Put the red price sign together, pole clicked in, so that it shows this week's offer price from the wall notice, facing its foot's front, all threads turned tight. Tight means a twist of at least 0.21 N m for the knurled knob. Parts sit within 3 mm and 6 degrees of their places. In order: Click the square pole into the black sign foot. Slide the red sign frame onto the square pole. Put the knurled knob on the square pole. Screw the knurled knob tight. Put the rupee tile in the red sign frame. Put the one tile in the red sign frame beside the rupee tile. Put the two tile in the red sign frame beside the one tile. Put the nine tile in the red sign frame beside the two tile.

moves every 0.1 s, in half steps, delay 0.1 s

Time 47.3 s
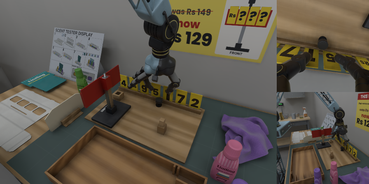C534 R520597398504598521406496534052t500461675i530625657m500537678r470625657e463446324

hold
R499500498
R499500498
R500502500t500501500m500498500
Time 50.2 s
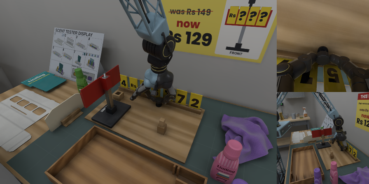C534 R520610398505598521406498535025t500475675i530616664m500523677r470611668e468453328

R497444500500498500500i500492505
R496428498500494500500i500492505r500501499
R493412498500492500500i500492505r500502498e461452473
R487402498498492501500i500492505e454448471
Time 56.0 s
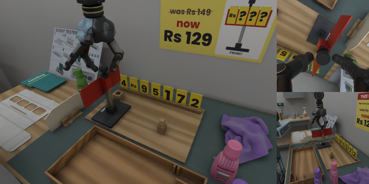C534 R467562387497600506400496509041t500467676i530623658m500531678r470624658e418415313

R501500502493466498500
R498498501499446498500
R500500500500434500500
R500500500500428500500
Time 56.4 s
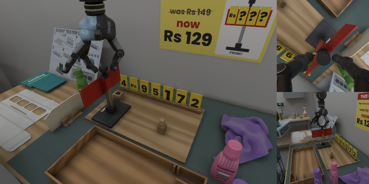C534 R467562388497600500402497478041t500467676i530624657m500531678r470624657e421416315

R500500500500432500500
R499498498500458500500
R498500501
hold
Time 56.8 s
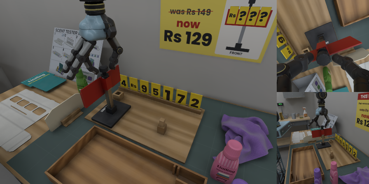C534 R467562388497600499418497443041t500467676i530624657m500531678r470624657e424418313

hold
Rt500502500m500499500
R497502500t500505500m500496500
Rt500505500
Rt500505500m500496500
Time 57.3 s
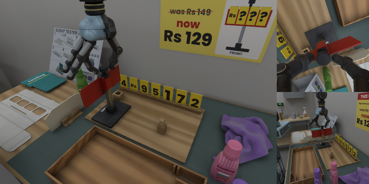C534 R467562388497600499418497443039t500468676i530624657m500530678r470624657e424418313

Rt500505500m500496500
R500498500500506500500t500505500m500496500
R500500500500526500500t500501500m500496500
R500500500500550500500t500501500m500500501
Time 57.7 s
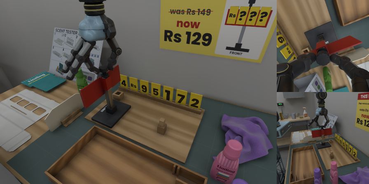C534 R466562388497600499417497445029t500473676i530624657m500526678r470624657e424418313

R500500500500574500500t500508498i500498502m500490497r500498502
R500500500500590500500t500515495i500493506m500479492r500494505
R499500498500594500500t500520492m500471487r500493506
R499498498500592500500i500492506m500472488r500492506
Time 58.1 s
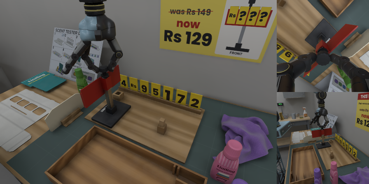C534 R467562388497600500400497492026t500475676i530622659m500524678r470623659e421416316

R500498500498592501500t500520492i500492506m500472488r500492506
R500498500498590501500i500492506r500492506
R499498498499588498500i500492505r500492505
R497498500499588498500t500519493i500492505r500492505
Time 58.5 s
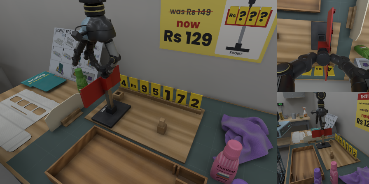C534 R467562388497600502418496557025t500476676i530612667m500524677r470613667e416415319

R498498501500588500500i500492505r500492505
R500498500500588500500i500492505r500492505
R497498500499586498500i500492504r500493504
R498498501499584498500
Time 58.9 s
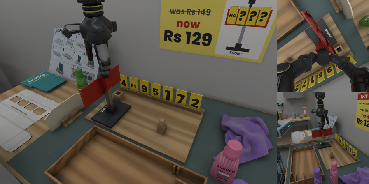C534 R466562388499600503470497595025t500476676i530603673m500524677r470603673e412414322

R500498500500584500500
R500498500500586500500i500497501
R498498501500586500500
R498498501500584500500
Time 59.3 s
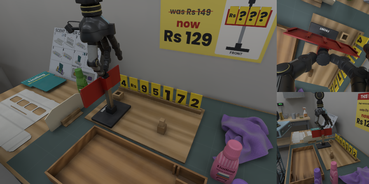C534 R466562388501600503532497595025t500475676i530597675m500524677r470599675e409414324

R500498500500584500500
R500498500499584498500
R498498501497584500500
R501498502500584500500
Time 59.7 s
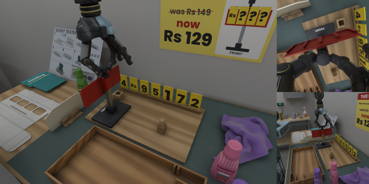C534 R466562388503600502582497558025t500475676i530595676m500524677r470599675e406413327

R501500502500586500500
R500498500500586500500
R501498502499584498500
R500498500499584498500
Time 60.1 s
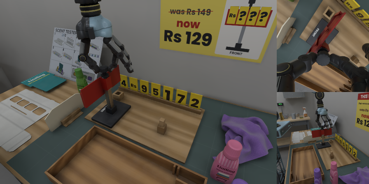C534 R466563388503600500600497498025t500475676i530595676m500523677r470599675e404414330

R500500500500584500500
R500500500500586500500
R500498500500588500500
R500500500500588500500e498502510
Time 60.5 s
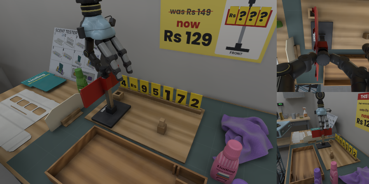C534 R466563388502600498579497439025t500475676i530595676m500523677r470599675e402414333

R502500499499588498500
R502498499497588500500
R500498500500588500500
R502500499500590500500
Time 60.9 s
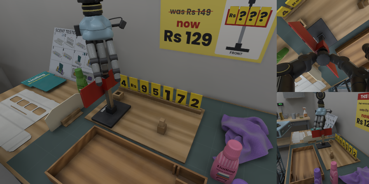C534 R466563388501600497525497403025t500475676i530595676m500523677r470599675e401414336

R502498499500592500500
R502498499499592498500
R500498497499588498500
R499498498500558500500
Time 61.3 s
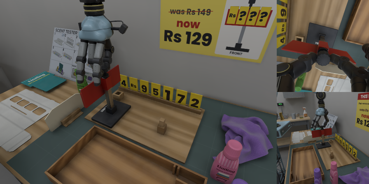C534 R466563388499600498459497409025t500475676i530595676m500524677r470599675e400415339

hold
hold
hold
Rt500511496m500484494
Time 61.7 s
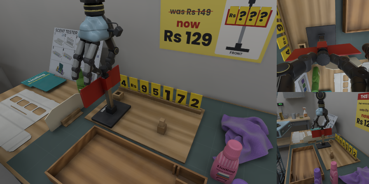C534 R466563388498600498437497422025t500475676i530595676m500523677r470599675e399415340

Rt500501500m500498500
Rt500499500m500501500
R500500500
Rt500500499m500501500
R500500500500496500500t500500499
R500500500500474500500t500496500m500504500
R500500500500448500500t500494500i500514493m500506500r500513492
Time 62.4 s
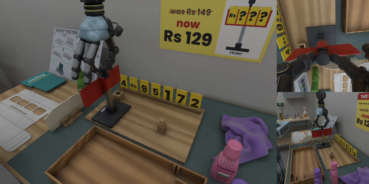C534 R466563388498600498438497421030t500473676i530595676m500526678r470599675e399415340

R500500500500426500500t500494500i500520489m500504500r500519488
R499500498500414500500t500497500i500520488m500501500r500520486
R499498498500410500500i500515489r500513490
R500498500500408500500i500511491r500508493
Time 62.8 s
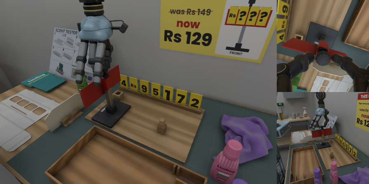C534 R466563388499600497483497401040t500467676i530613666m500530678r470616665e400415338

R500500500501408502500r500505496
R500500500501410502500
R500500500500412500500i500502498r500501499
R497500500500412500500
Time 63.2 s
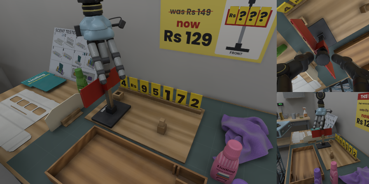C534 R466563388501600497549497413039t500467676i530623658m500530678r470625657e402414335

R499500498500412500500r500500499
R500500497501414502500r500504497
R500500497501414502500
R500500500500416500500r500504496
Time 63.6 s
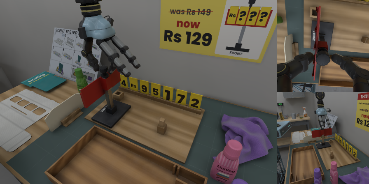C534 R466563388503600498592497461039t500467676i530624657m500530678r470621660e403414332

R500498500500416500500r500501499
R500498500501416502500
R502500499501416502500e514500480
R500500500500416500500
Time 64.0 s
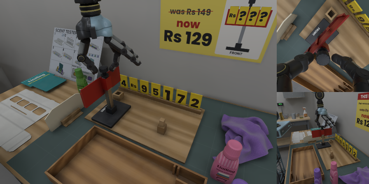C534 R466562388503600500597497523039t500467676i530624657m500530678r470625656e405413329

R500500500500416500500
R500498500501416502500
R502500499501416502500
R502500499500416500500
